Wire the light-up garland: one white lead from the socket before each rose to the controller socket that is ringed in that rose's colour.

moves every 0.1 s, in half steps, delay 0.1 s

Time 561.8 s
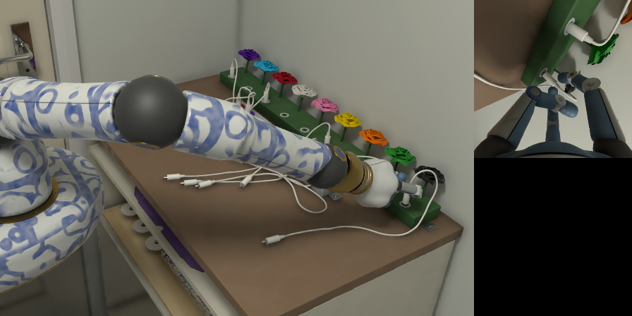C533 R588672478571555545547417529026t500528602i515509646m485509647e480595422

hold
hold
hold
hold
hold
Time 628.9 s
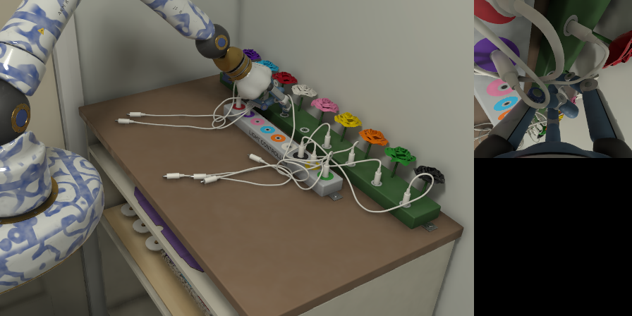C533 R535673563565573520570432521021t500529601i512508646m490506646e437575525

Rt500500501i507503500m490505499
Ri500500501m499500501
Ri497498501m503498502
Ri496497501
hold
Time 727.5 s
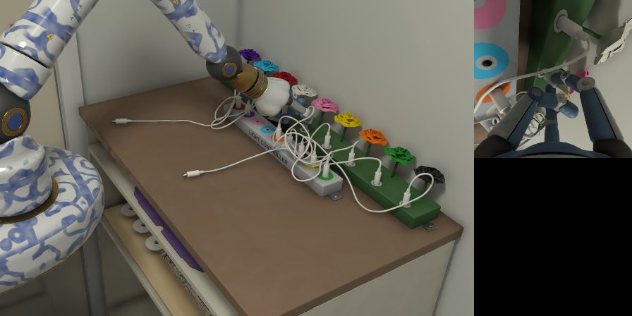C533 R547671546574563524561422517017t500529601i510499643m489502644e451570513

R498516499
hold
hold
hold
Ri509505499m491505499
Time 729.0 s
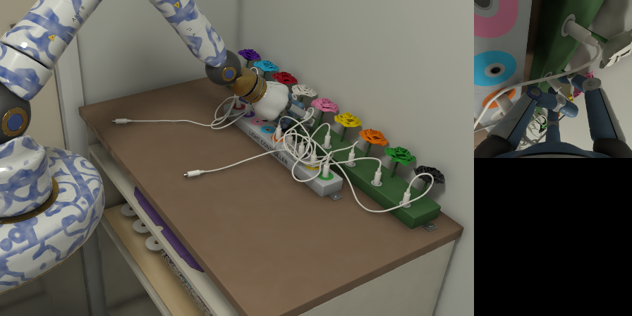C533 R547673546574563524561423518027t500529602i515509646m485509646e451571513

R494476498
R494474498
R497482497
R498490499
hold
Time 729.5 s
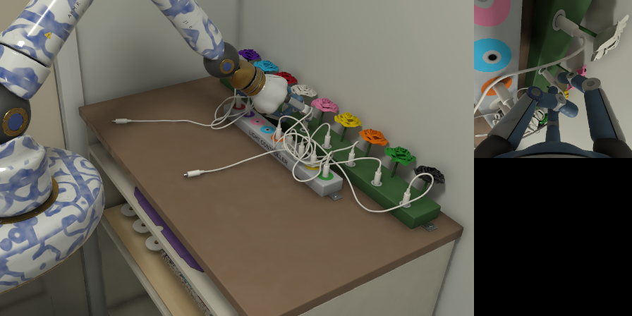C533 R546669546574563524561423517026t500529602i515509646m485509646e449568512

hold
hold
R500500497
R499500494
hold
hold
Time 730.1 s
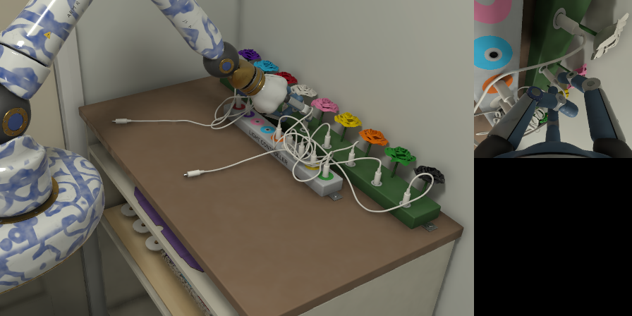C533 R546669545574563523561423517026t500529602i515509646m485509646e449568511

hold
Ri483490491m517490491
Ri481489488m519489488
Ri482489487m518489487
R498500499i482491486m518491486
Ri481493487m519494487
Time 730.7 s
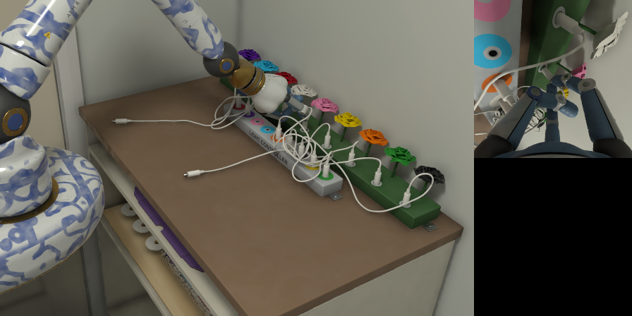C533 R546668545574563524561422517013t500528602i508501642m492501642e449568511

Ri481495487
hold
Rt500500499
hold
hold
R500504503
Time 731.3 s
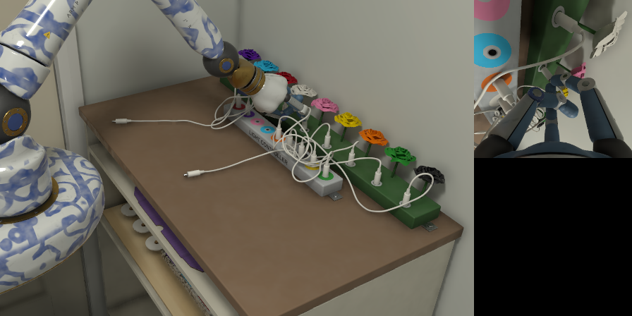C533 R546668545574563524560422517013t500528602i508500641m492500641e449567511

R502506504
R502510504
R500512503
R499516502
R500518500
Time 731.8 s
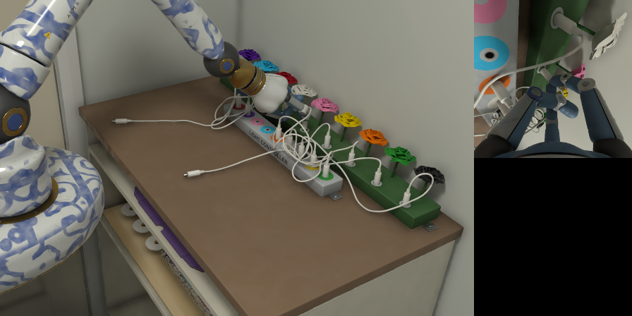C533 R546668546574563524560422517012t500529601i507501641m493501641e449568512

R500522500
R500524500
R500524500t500500499
R498522499m518492487
Ri481491486
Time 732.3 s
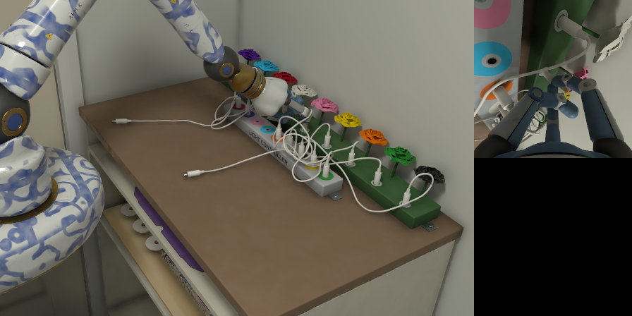C533 R546670546575562524560422517013t500528601i507503642m493503642e450570512

Rt500500501i481491487m518491487
Rt500500502
hold
R500518500i497499497m502499498
Ri509505499m491505499
Ri510504499m490504499
Rt500500499i510503498m490503498
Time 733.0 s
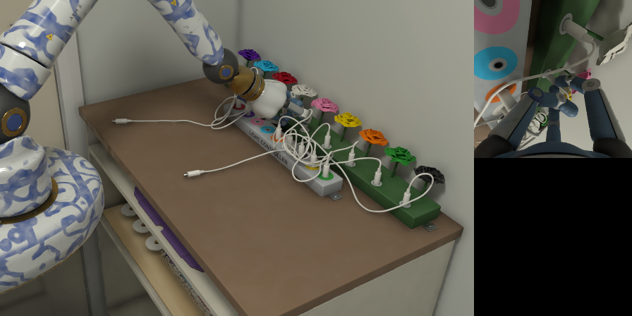C533 R546672546574563524560422517021t500528603i511508641m490508641e450570513

Ri509504501m490504501
Ri502501504m497501504
Ri496498503m504498503
Ri494497503m506497503
Rt500500501i496498503m503498503
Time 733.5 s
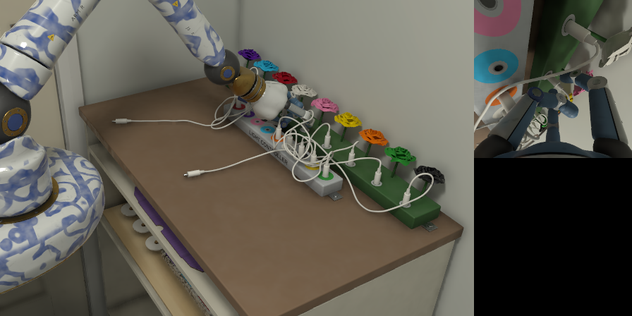C533 R546673546574563523561423518029t500528602i517510644m483510644e451571513

hold
hold
hold
R494492498
R487482497
R481474495
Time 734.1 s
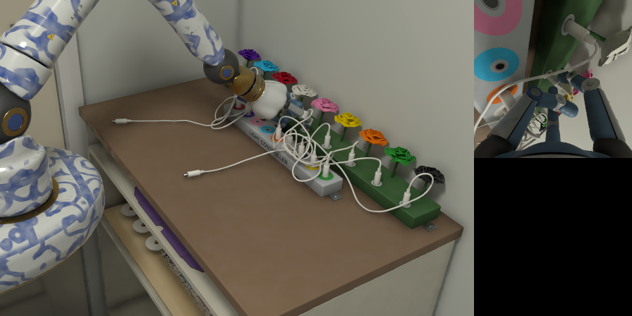C533 R545672546574563523561423518026t500529602i515508647m485509647e451570513

R478468492499500502500
R473462486497500507500
R465456479493500518500
R452456467484500539500
R440462457476498558500
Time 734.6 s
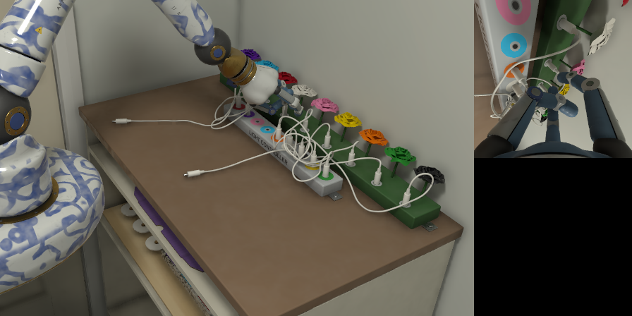C533 R538663542568570521567429520026t500528603i515508647m485509647e443562508

R435472453472498570500
R439484451471498571500
R445494450471498574500
R445500450471498574500
R447506452471498574500
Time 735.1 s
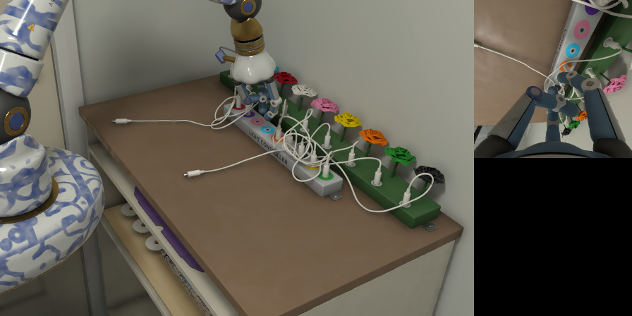C533 R520659530514599502594486532026t500528603i515508647m485509647e442558504

R445512453472498575500
R443522449472498575500
R439534448474498574500
R437554451477498569500
R437568454481500559500
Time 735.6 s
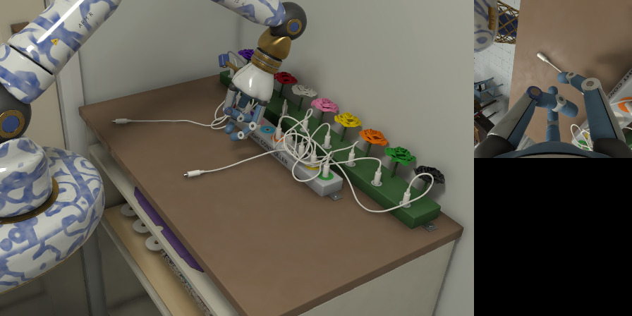C533 R505663518457589482583546530026t500529602i515508647m485509647e461574507

R450566467486500540500
R467552481494500521500
R483528492
R495510496
hold
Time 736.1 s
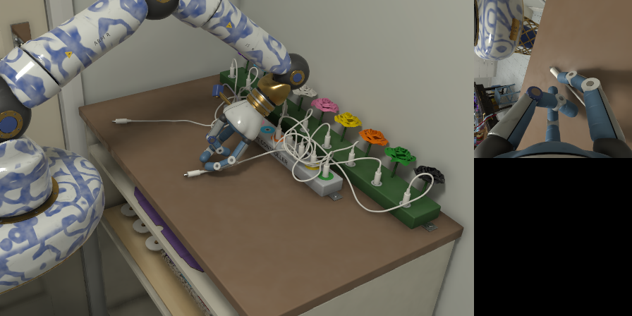C533 R493676511433569474564572525026t500529602i515508647m485509647e469587509

hold
R491498495e489494507
R481498492
R475504493498498499500
R479512494
R490522497
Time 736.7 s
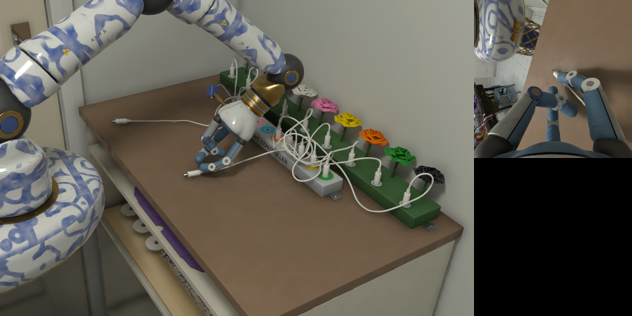C533 R490676509433570474565572525026t500528603i515508647m485509647e467585510

R498528499
R503526500
R502518501
R502510501
Ri501504501m501503501
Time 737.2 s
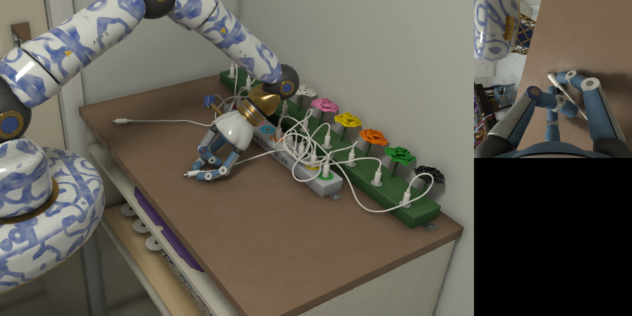C533 R489682509433569473565572525025t500529603i515506646m484507646e468588511

R498504499i501507501m502506501
Ri502511502m502510502
Ri490502499m512501499
Ri479494489m520494490
Ri481494489m517494490
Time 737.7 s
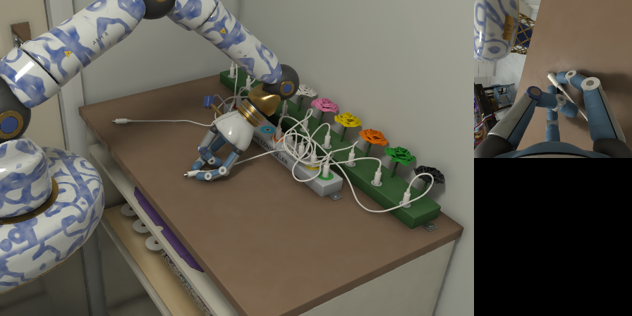C533 R489682509433570473565572525023t500529602i514506646m487506646e468588511

Ri484497491m514498492
Ri486500493m514501493
hold
hold
hold
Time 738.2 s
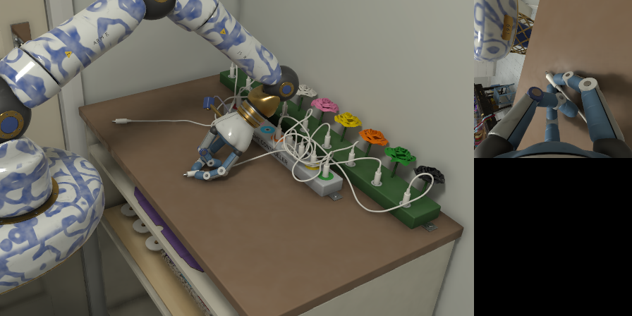C533 R488683509433569473565572525018t500528603i511503644m489503645e468588511

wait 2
Ri481492487m518492488
Rm519491487
Rt500500499m519493487
Ri482497490m519497490
Ri482499491m518499491
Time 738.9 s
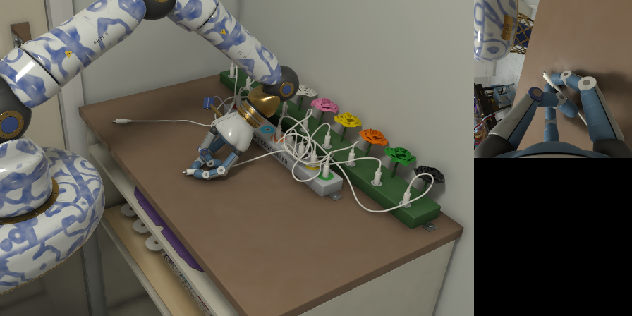C533 R489683509433570473565572525017t500528603i510499642m489499643e468588511

hold
hold
hold
hold
R502476501503500497500
R503450505508500493500
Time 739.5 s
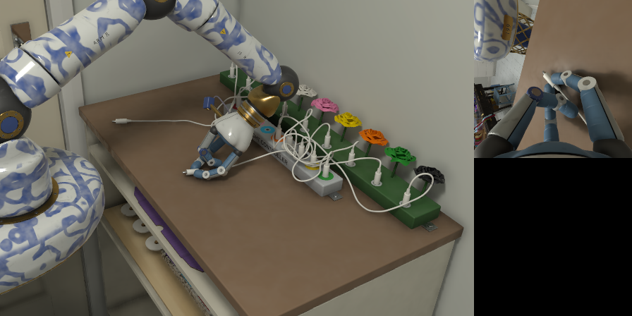C533 R489683509433570473565572525017t500528602i511499643m489499643e468588511

R509424520518496481500
R516414534528494469500
R522422546535492456500
R525438549540492450500
R527456553541490446500
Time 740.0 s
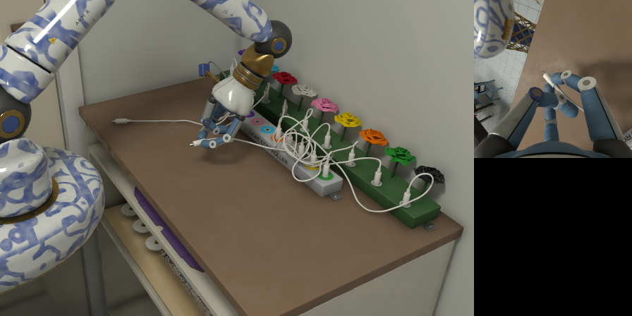C533 R493666516451586486577550539017t500528602i511499643m489499643e457568505

R527466553543488444500
R526474554541488443500
R526482554539488442500
R529488557538488441500
R530492555534490442500
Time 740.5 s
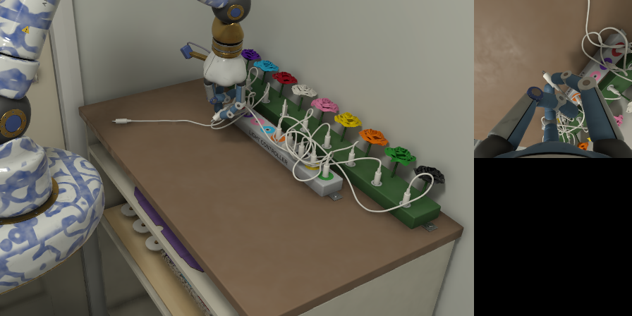C533 R500658529495599514583497555017t500528602i511499643m489499643e439551492

R524496540527492455500
R519502528517494470500
R515504523512496476500
R514504524512498479500
R514506521512498479500
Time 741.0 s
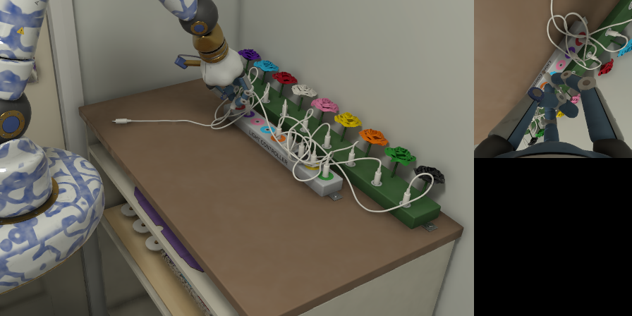C533 R508657541532587537568451555017t500528602i511499643m489499643e437547486

R515508520509496479500
R519514521509496479500
R525514526510498478500
R529512531513498477500
R526516534513496477500
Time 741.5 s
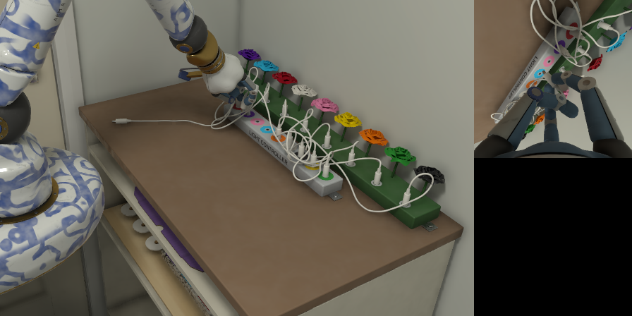C533 R513659546546578544557437553017t500528602i511499643m489499643e452551474

R526522531512496482500e577554478
R527530527509498489500e566552492
R519526518505498494500
hold
R500502503
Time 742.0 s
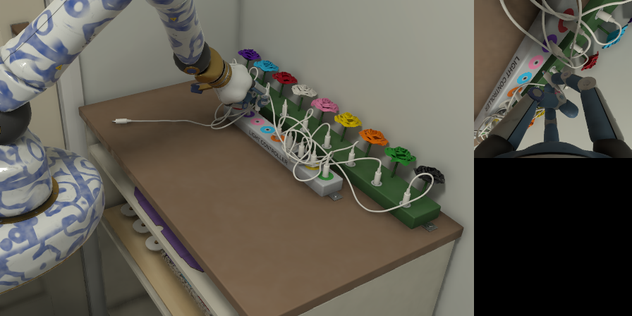C533 R521665554556566551545425548017t500528602i511499643m489499643e469563470

hold
hold
hold
hold
R498500499
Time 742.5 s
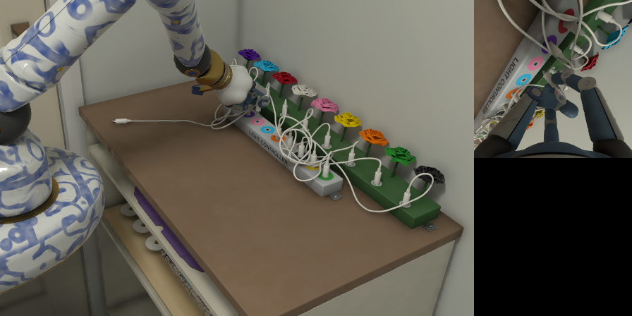C533 R521665554556565551544424548017t500528602i511499643m489499643e469564470

R500504497
R500510497500498500500
R501516498
R501518498500498500500
R500518500
R498516499
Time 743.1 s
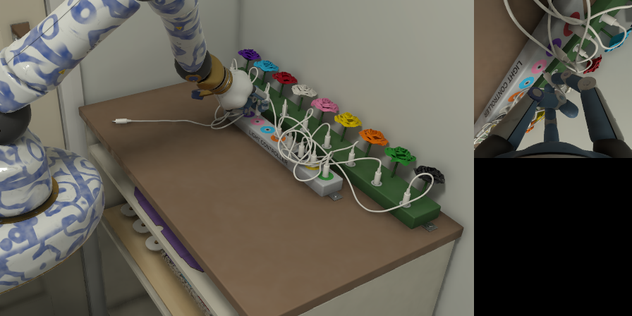C533 R521668554555565552544424548017t500528602i511499643m489499643e472566470

R498512499
R500510497
R500510497
R498512499
R498514499
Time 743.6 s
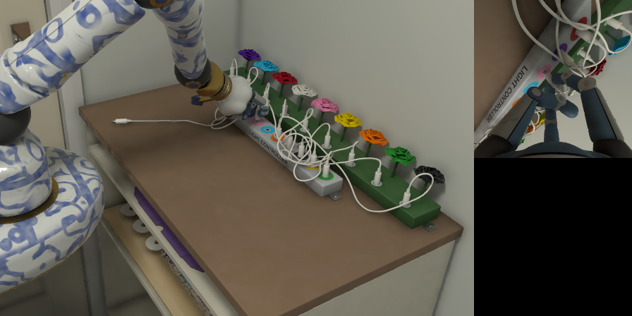C533 R520671553555565552544424548017t500528602i510500643m489500643e474568469

R498514499
hold
R500510500
hold
hold
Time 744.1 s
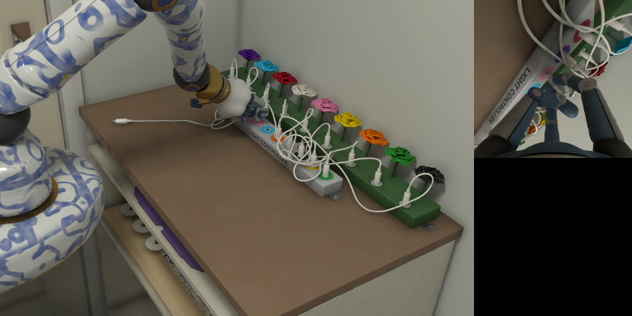C533 R520672553556565552543424548017t500528602i509503643m489502644e474569469

Rt500500501i500501498m501501498
Ri509505499m491505499
Ri509505499m491505499
Ri510504498m491505498
Ri504503502m497503502
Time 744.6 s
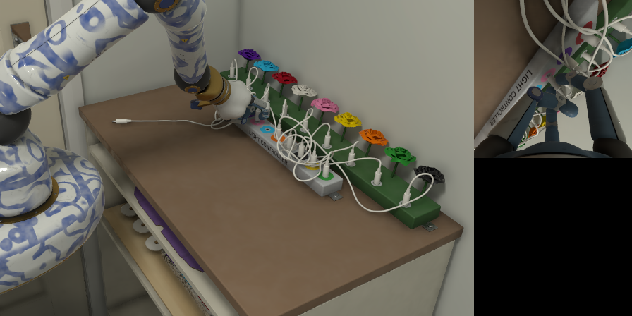C533 R520674553555565552544424548026t500528603i515506642m483505643e475570469

Rt500500499i499501504m502502503
Ri494499503m506500503
Ri496499503m505500502
hold
hold
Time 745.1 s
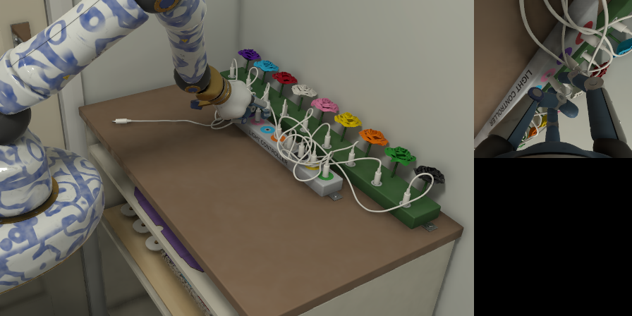C533 R520674553555565552544424548027t500528602i516508645m484508646e475570469

Rt500500501
hold
R500498500i499500500
R498488499
R497476495
R497474495
R498480496
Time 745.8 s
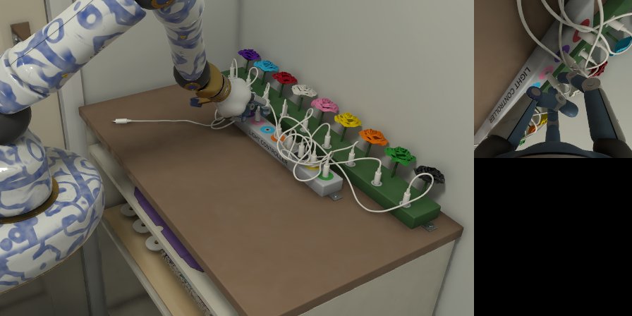C533 R520671553555565552544424548026t500529602i515508646m485508646e473568469

R498490499
hold
hold
hold
Ri490495499m510495499
Ri481489488m519490488
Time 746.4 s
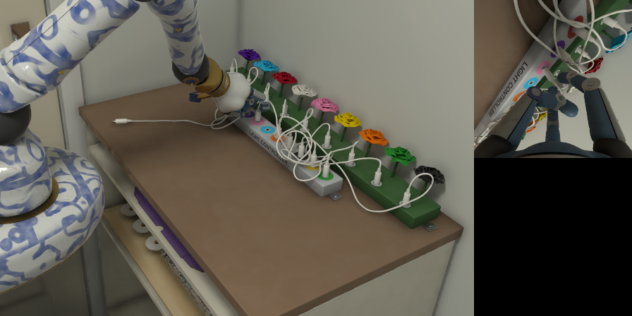C533 R519669552555565552544424548026t500528603i515508646m485508646e471565469

Ri481489488m519489488
Ri482490486m518490486
Ri481493486m519493486
Rm520495486
Ri481495486
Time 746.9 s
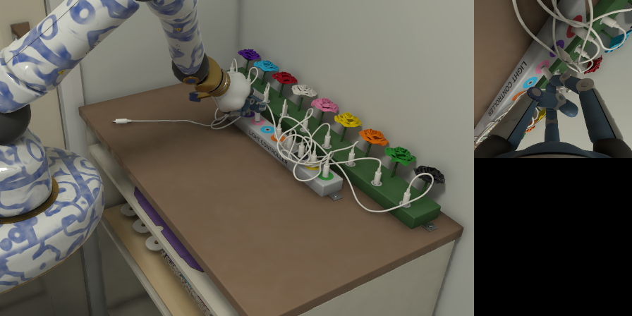C533 R519668552555565552544424548012t500528603i507500642m493500642e471565469

hold
hold
hold
R500506500
R502512501
R502516501
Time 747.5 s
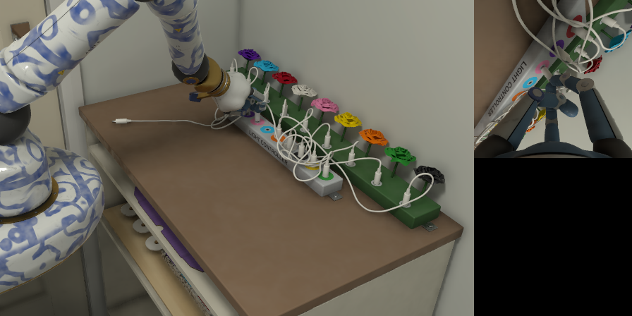C533 R519668552556565552543424548012t500529602i507500642m493500642e471565469

R502518501
R502520501
R502522501
R502524501
R503524500
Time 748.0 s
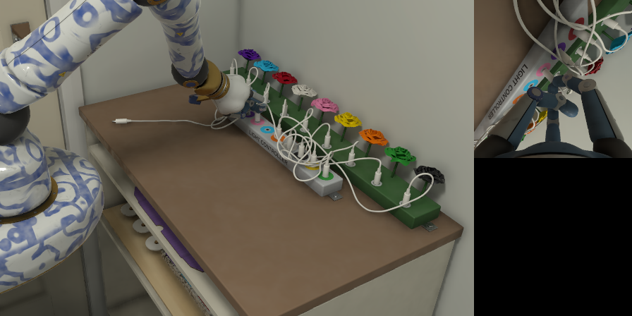C533 R519670553556564553543423548014t500529602i507504643m493504643e473567469

R503520500
Rt500500499
hold
hold
Ri510506500m491505499
Ri509505499
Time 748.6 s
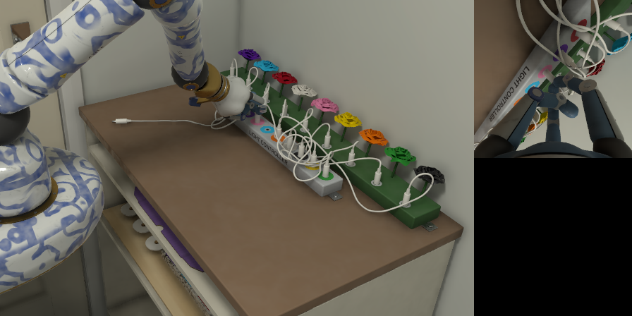C533 R519671553556564553543423548015t500528602i507506642m493505643e474568469

R503512500499500502500t500500501i510504499m490504499
Ri511504499m490505499
R500498500i505502503m497501502
Ri499499504m501499504
Ri494496503m505497503
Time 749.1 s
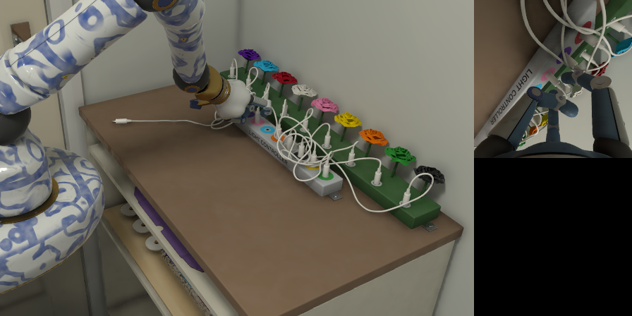C533 R520673553555565552544424548033t500529602i520512643m481511642e474569469

Ri495497503m503498503
hold
hold
hold
hold
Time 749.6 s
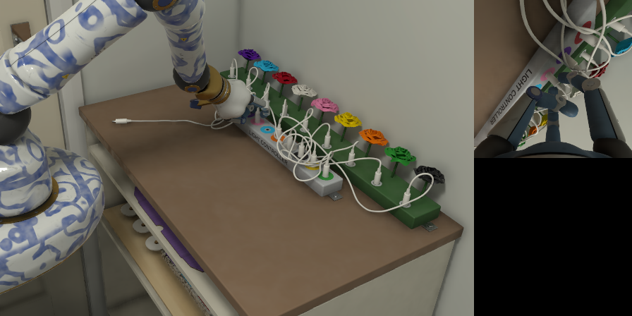C533 R520673553555565552544424548026t500529603i515509647m485509646e474569469

R497492495e498496490
R490482490
R486474486
R483470486
R477464487498500506500
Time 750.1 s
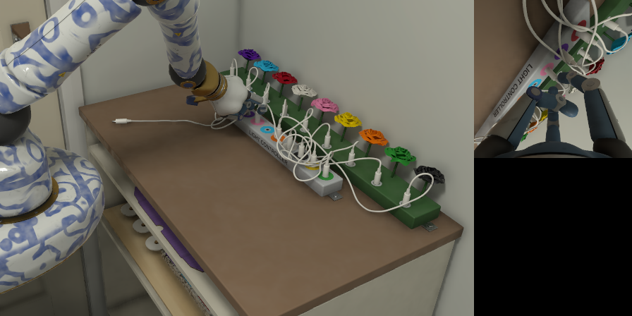C533 R518669551555565552544424548026t500529603i515509647m485509646e472566467

R470460489497502513500
R473470496495502516500
R476484501495502516500
R479492504495502516500
R480490502495502516500
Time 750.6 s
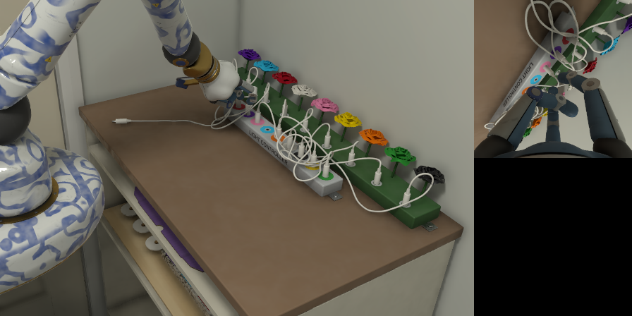C533 R511662549548572549553431550026t500529603i515509647m485509646e460556469

R479492501493502515500
R477492502495502516500e454478535
R477500502495502516500e444482553
R480498502495504516500e425482573
R477488507495504516500e412486580
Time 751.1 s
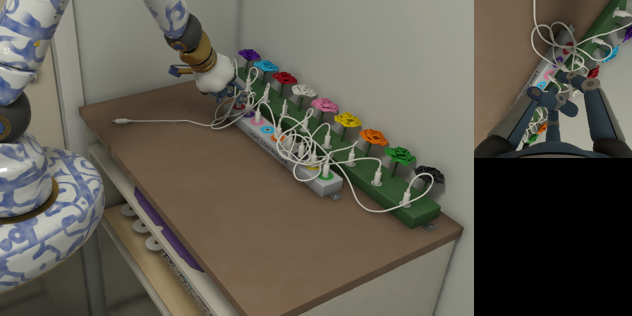C533 R505661549538581545563442552026t500528603i515509647m485509646e448550478

R471482510494504521500e418492573
R469490506490506525500
R469498503487508526500
R469498503487506526500
R457498509484508536500
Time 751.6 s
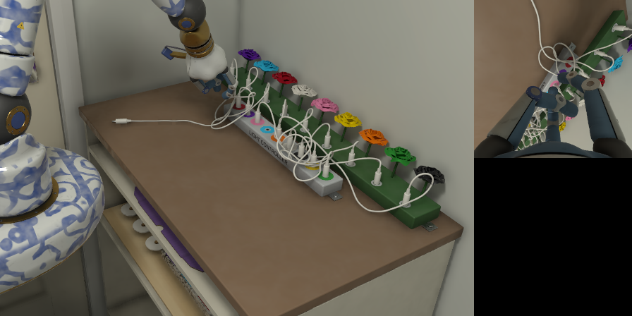C533 R498659551524589539574457551026t500529603i515509647m485509646e432548494

R441500516475512550500
R428502522469516557500
R423504522467516560500
R423510522465516562500
R421516524464516561500
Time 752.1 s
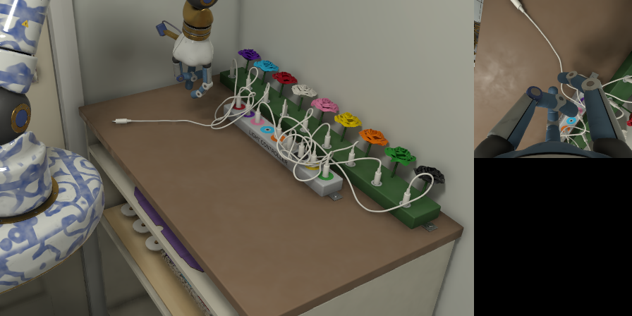C533 R479659556482597516589509545026t500529603i515509647m485509646e431555506

R419524524462516559500e534574569
R416532522462514557500
R415546519463512552500
R419560514466510545500
R436562510476508532500
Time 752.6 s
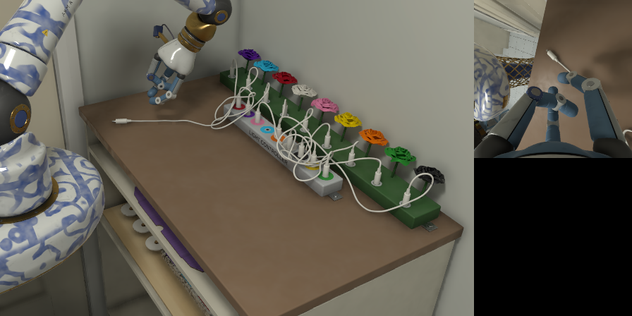C533 R456667561438578490575562521026t500528603i515509647m485509646e439573522

R458552504489504517500
R479532501
R491514498500500503500
hold
hold
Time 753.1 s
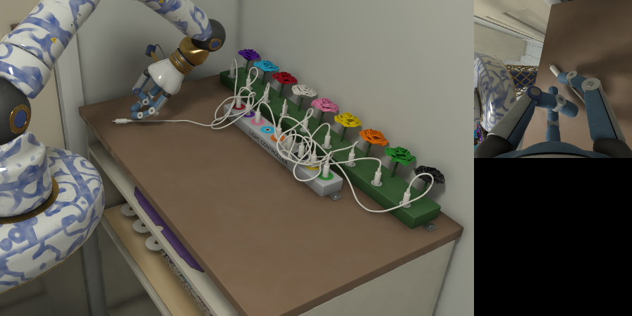C533 R448676561429569486568572513026t500529603i515509647m485509646e442583528

R497500500
R488500498501502498500
R478498498501504498500
R471502497500506500500
R471508497500506500500
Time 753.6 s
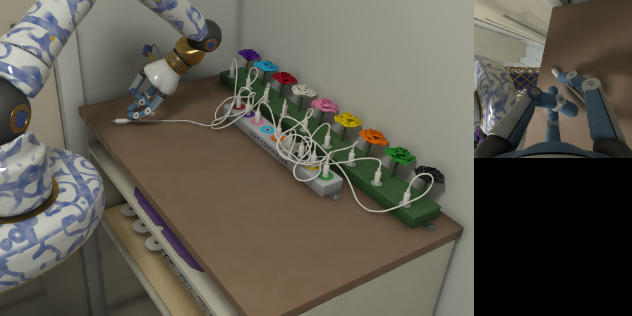C533 R445676561429570488569572513026t500529603i515509647m485509646e441582528

R484520497
R496528499
R502528501
R502520501
R501510498
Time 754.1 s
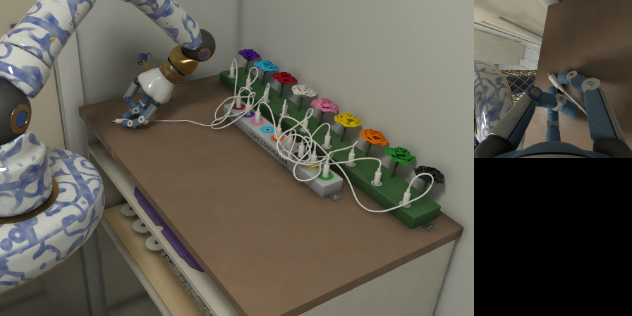C533 R442682561429570489569572511025t500529603i515508646m485508646e440583529

Rm500502502
Ri501505501m500504503
Ri500508502m499507504
Ri491501500m510500500
Ri480493490m521493488
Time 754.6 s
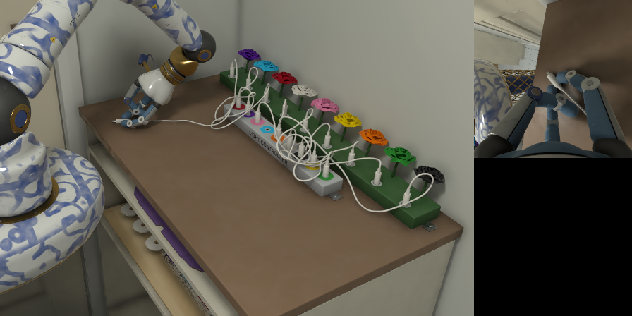C533 R442682561429570489569572511024t500528603i515506646m486506647e441583529

Ri482493490m519493488
Ri485497491m516496489
R500500500i485500493m515500492
hold
Rt500500499m514501493
